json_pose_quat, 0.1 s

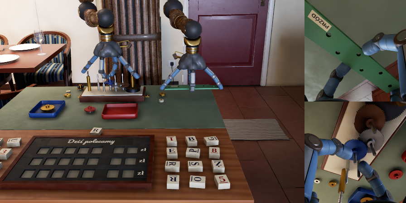R 478 -94 859, 0 0 -100, 92 -39 0, 22, tips 0 -21 163, 146 0 158, 0 21 163, -146 0 157. L 544 296 804, 0 0 -100, -100 8 0, 35, tips 0 30 163, 139 0 164, 0 -25 163, -137 0 164. Base. Camera 2003 87 1337, -93 1 -37, 3 100 -3
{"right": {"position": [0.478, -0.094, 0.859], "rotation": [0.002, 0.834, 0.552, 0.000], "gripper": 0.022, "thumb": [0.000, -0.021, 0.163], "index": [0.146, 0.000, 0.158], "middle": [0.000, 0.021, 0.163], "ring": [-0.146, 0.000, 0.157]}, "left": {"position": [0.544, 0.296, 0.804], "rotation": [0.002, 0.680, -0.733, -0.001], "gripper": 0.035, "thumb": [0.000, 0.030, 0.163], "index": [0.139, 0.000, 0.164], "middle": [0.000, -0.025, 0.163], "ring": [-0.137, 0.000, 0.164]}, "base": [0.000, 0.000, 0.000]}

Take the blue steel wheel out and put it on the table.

{"right": {"position": [0.479, -0.095, 0.840], "rotation": [0.001, 0.833, 0.553, 0.001], "ring": [-0.147, 0.000, 0.157]}, "left": {"position": [0.543, 0.296, 0.805], "rotation": [0.002, 0.680, -0.733, -0.002], "gripper": 0.020, "thumb": [0.000, 0.014, 0.152], "index": [0.131, 0.000, 0.170], "middle": [0.001, 0.000, 0.144], "ring": [-0.130, 0.000, 0.169]}}
